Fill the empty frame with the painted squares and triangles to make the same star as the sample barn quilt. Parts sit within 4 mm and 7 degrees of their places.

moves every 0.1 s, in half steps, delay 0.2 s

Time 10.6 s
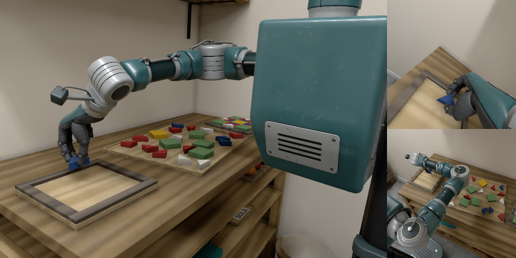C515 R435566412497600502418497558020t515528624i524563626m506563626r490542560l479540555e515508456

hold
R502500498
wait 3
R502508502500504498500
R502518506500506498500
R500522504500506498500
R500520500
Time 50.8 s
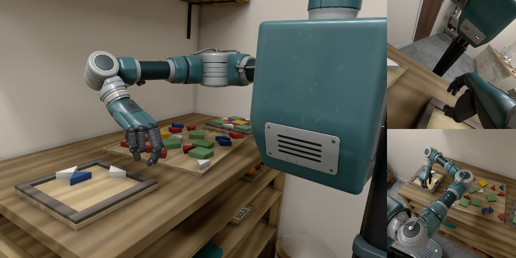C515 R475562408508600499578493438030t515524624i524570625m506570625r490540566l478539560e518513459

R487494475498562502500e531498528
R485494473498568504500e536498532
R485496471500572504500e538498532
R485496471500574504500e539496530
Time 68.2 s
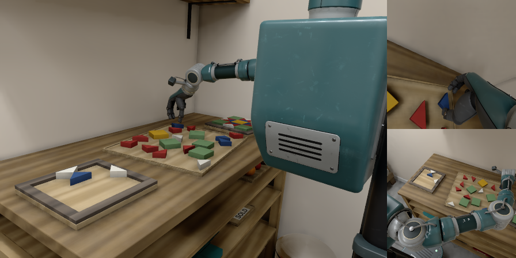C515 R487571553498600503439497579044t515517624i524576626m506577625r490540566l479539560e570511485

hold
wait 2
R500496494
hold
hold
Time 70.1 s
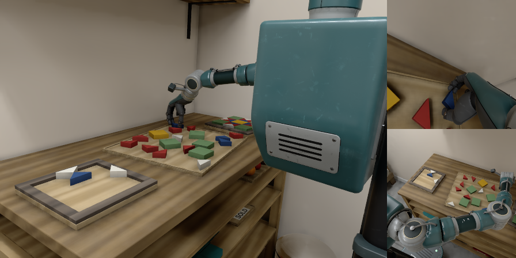C515 R487577553498600502439497579044t515518624i524576626m506576625r490540566l479539560e569514485

Rt500511500i500494500m500489500
Rt500500499i499496499m500498499
Rt500504499m500498498r500500499l500500499
R500492496r500500497l501500498
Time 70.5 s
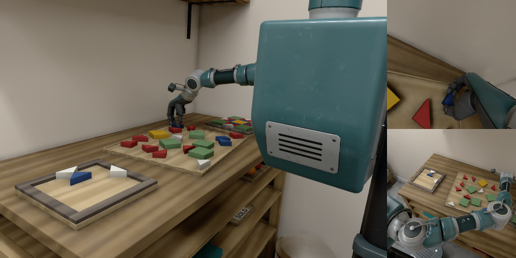C515 R487577553498600502439497580026t515525625i524566626m506567627r490540566l479539560e569514485

R500478496t500506499i499499500l501500497
R499464488r500500497
R497458474500496500500
R490458451500488500500i500497499r500501498l500501498
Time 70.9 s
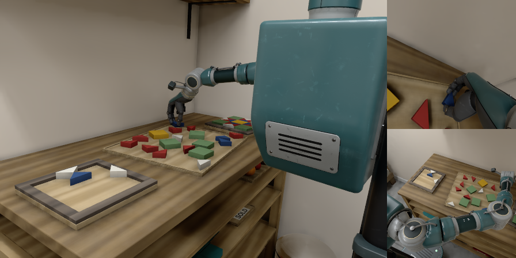C515 R487574553498600502440497580027t515525625i524565626m506567625r490540563l479539557e570513485

R484464423500480500500e530478504
R477472397500474500500
R476478379500472500500
R475480371500470500500
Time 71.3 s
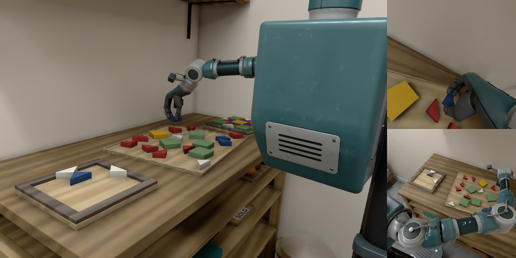C515 R484567540498600502431497573026t515525625i524565626m506568625r490541561l479540555e575509485

R473482368500468500500
R471488368500466500500e502494500
R471490366498466500500e494490500
R471490366498468500500e488490499
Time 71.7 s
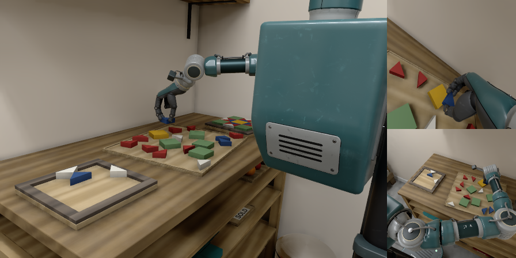C515 R478563513497600503417496555026t515525625i524565625m506568625r490541561l479540555e581507485

R473492366498468500500
R473492366500468500500
R473494368500468500500
R471496366498466498500
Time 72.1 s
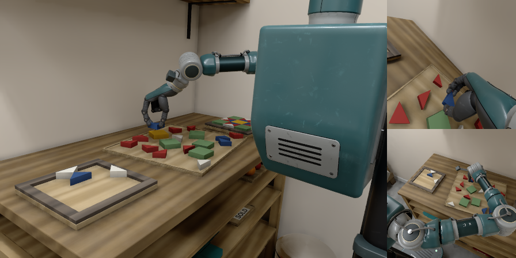C515 R471561481497600501405496530026t515525625i524565625m506568625r490541561l479540555e577505485

R471498368498466500500e446498495
R471500368500468500500e442494493
R473502366500468500500e434496489
R473506366500468500500
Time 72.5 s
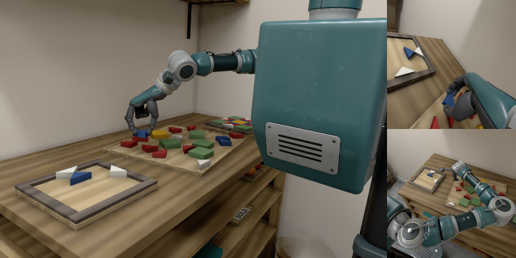C515 R465560456497600500400497509026t515525625i524565625m506568625r490541561l479540555e569505485

R473506368498468500500
R473512368498468500500
R473514368500468500500e412508463
R474518379500470500500e422508464
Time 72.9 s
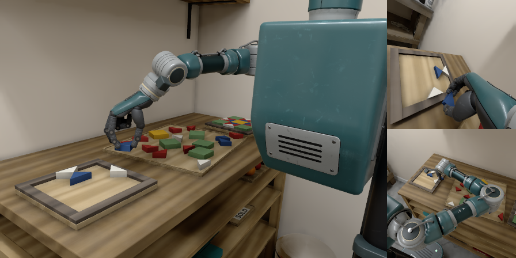C515 R458562424497600499402497481026t515525625i524565625m506568625r490541561l479540555e548506479

R479520399500476500500e434512465
R486522427500482500500
R490522453500488502500
R495518474
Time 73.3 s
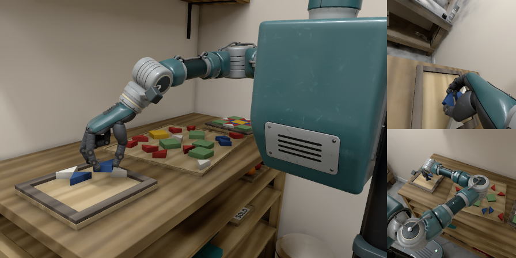C515 R453567402498600499407498463026t515525625i524565625m506568625r490541561l479540555e533508472

R501508490498498500500t502505499
R500502496
R500500498
hold
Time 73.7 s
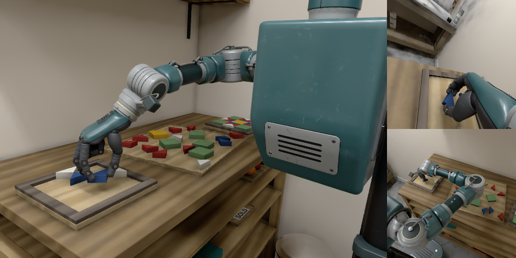C515 R453569399498600498408497461026t515525625i524565625m506568625r490541561l479540555e531510470

hold
hold
R500500500t499504499
hold
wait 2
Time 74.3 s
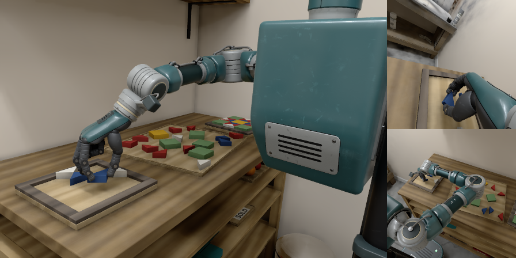C515 R453569400498600498408497461026t516525624i524565625m506567625r490541561l479540555e531510470

R500506498
R498514498
R498518496
R498518496
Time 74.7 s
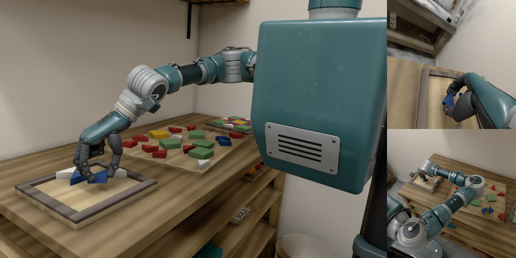C515 R452571400498600498408497461026t515525624i524565625m506568625r490541561l479540555e531511470

R500518496
R500518498
R500518498500498500500
R498514496500496500500
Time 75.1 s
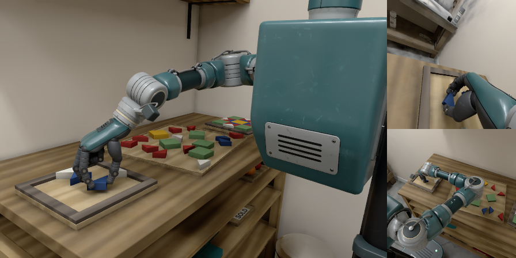C515 R452575400498600498408497461026t515525624i524565625m506568625r490541561l479540555e531514470

R498508496500496500500
hold
hold
Rt501504499i499499500m500499500
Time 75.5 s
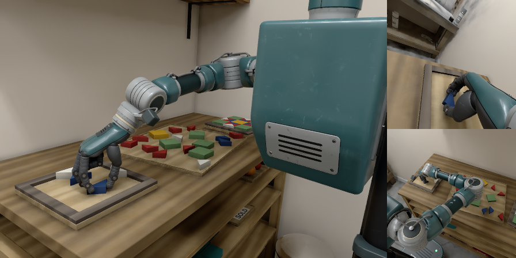C515 R452576399498600498409497459026t515525624i524565625m506567625r490541561l479540555e531515470

Rt500501500
Rt500499500i500501500m500501500
Rt500499500i500501500
Rt500498500i500503500m500503500
Rt500497500i500503500m500503500
Rt500496500i500505500m500505500
Rt500498500
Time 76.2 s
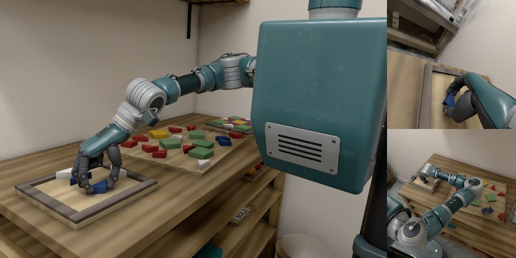C515 R452577399498600498409497459031t515523624i524567625m506570625r490541561l479540555e531515470

Rm500502500
Ri500503500r500500502l500500502
R500496498l500499502
R500480498l500499503
R502462498r500500502
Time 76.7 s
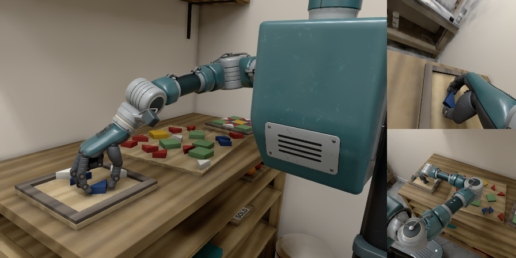C515 R452577399498600498409497459037t515520624i524571625m506573625r490541561l479540555e531515470

R510456509r500500502l500500502e513468511
R521458525500502500500r500500502e525466517
R537466550500504500500r500500502
R552476571500506498500
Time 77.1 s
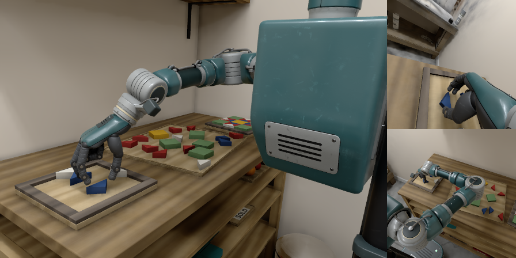C515 R453570400498600498409497459038t515520624i524573625m506573625r490540564l478539558e532511471

R563480591500506498500
R571486600502506500500e616488544
R575488604502508500500e624484536
R577492604500508498500
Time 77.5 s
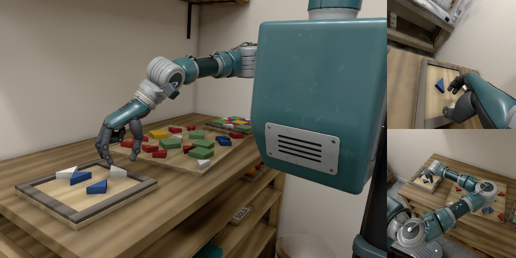C515 R465564418498600498407497463038t515520624i524573625m506573625r490540566l478539559e555506482

R575494604500508498500
R575496604500508498500
R575496604502506500500
R575498604502506500500
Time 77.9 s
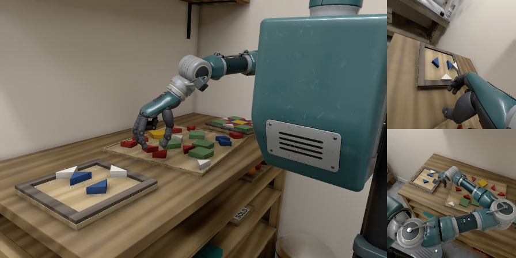C515 R480562439498600498405497468038t515520624i524573625m506573625r490540566l478539559e576505485

R575500604500508498500
R575502604500508498500
R573504604502508498500
R573506604502508498500
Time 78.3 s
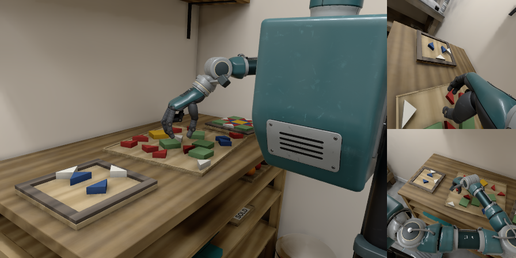C515 R497562462497600498404497473038t515520624i524573625m506573625r490540566l478539559e601507483

R575508604500506500500
R575512606500506500500
R575516604502508500500
R571520600502508500500
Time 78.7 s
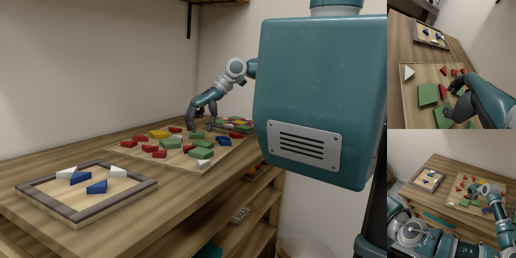C515 R515564488497600498402497479038t515520624i524573625m506573625r490540566l478539559e619509476

R562522585502506500500
R549524567500504498500
R532522544e500498502
R517520525502502500500e498496504
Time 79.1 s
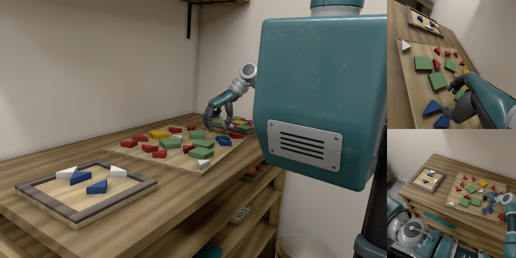C515 R529568507497600499401496484038t515520624i524573625m506573625r490540566l478539559e623509473

R507512510
hold
hold
hold
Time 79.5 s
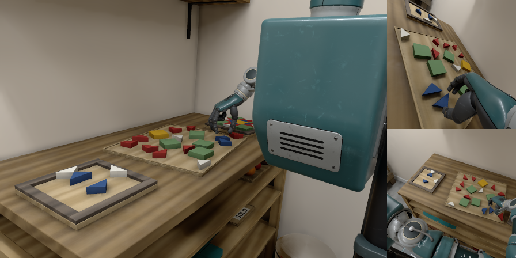C515 R534572514497600499401497486038t515520624i524573625m506573625r490540566l478539559e623509474

hold
R500504496t500497500i499503500m501503500
R500512496500498500500
R500518498
R500518498i500501500m500501500
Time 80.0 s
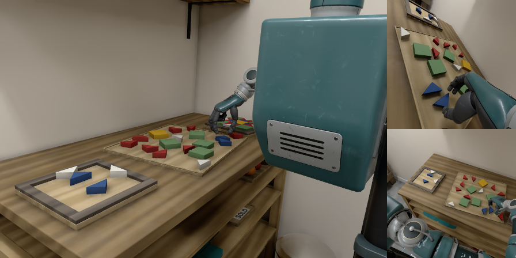C515 R534573514497600500401497485042t515519624i524575625m506576625r490540566l478539559e622509474

R500514496
R500510496
hold
hold
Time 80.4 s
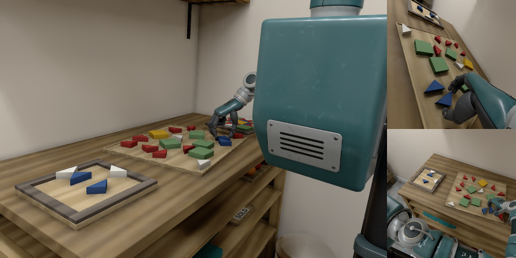C515 R534577514497600499401497485044t515518624i523576625m507576625r490540566l478539559e622510474

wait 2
Rt500503500i500497500m500497500
Rt500509500i500491500m500492500
Rt500512500i500488500m500488500
Rt500511500i500488500m500488500
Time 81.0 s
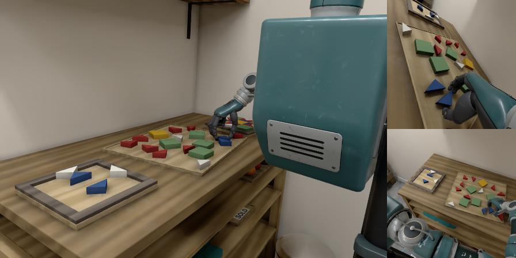C515 R534577514497600499401497485041t515519624i523574625m506575625r490540566l478539559e622510474

Rt500500499i500499500m500500499
Rt501502499i499500499m500502499r500500498l501500499
R500498496r500500497l501500498
R500486496t501507499i499494499m500496500l501500497
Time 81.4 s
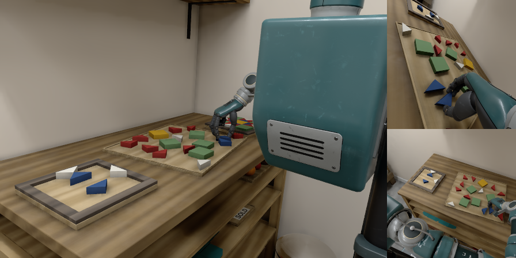C515 R534577514497600499401497485028t515524625i524568626m506567625r490540566l478539559e622510474

R498470496r500500497
R491460488l500501498
R479456473500502500500r500501498
R461460450500504500500
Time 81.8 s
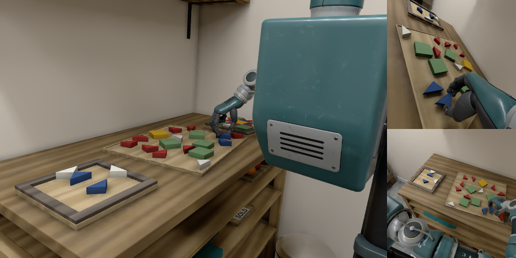C515 R533573513497600499401497485027t515525624i524567626m506566625r490540562l479539556e622509474

R442466429500504500500
R427474410500506500500
R417478400500508500500
R413482395500508500500
